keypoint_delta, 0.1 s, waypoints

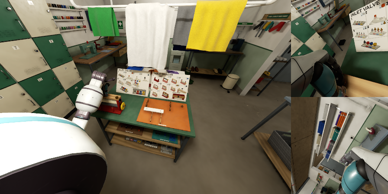R 647 339 -165, 24 -15 96, 97 -3 -25, 119, tips 21 -14 152, 30 130 154, 6 130 155. L -379 553 745, -2 100 -1, 51 0 -86, 36, tips 22 -29 153, 30 -87 154, 6 -85 155. Base. Head 37 39. Camera 750, 0 63 78, 100 0 0

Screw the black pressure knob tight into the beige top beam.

R501500500498500500498500502t500500500 L500498499481501512520501489t502477494i499515496m500507497 B500500499 E499500
